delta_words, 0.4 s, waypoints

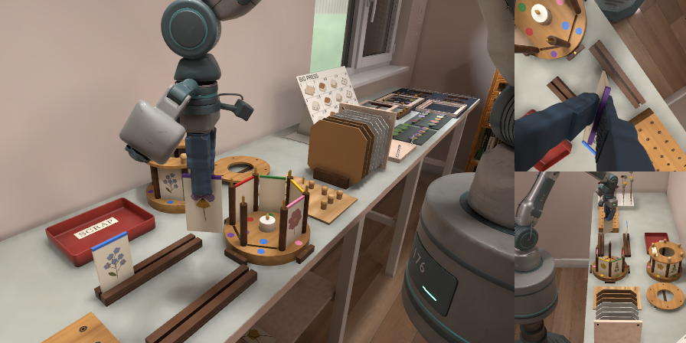R -89 271 511, 0 100 -1, -9 -1 -100, 4. Base. Camera 496, 1 43 90, 100 -2 0

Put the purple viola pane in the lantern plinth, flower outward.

R right 24 up 25 away 69 cw 32 close 4 B500500500
